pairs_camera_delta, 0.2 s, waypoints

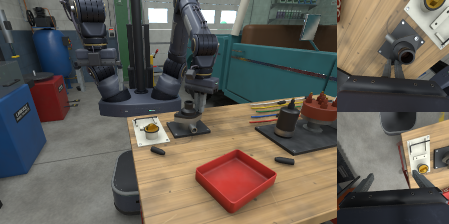R -219 -82 595, 0 91 41, 99 -5 10, 110. L 116 -13 674, 0 91 41, -77 -26 58, 9. Base. Camera 1187, 0 -91 -41

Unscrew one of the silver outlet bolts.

R: position x=+0 y=+0 z=+0 rotation rx=-0.1 ry=+0.0 rz=+0.0 | L: position x=+0 y=+0 z=+0 rotation rx=+0.0 ry=-3.0 rz=-1.3 grip=+15 | base forward=+0 left=+0 turn_left=+0.0
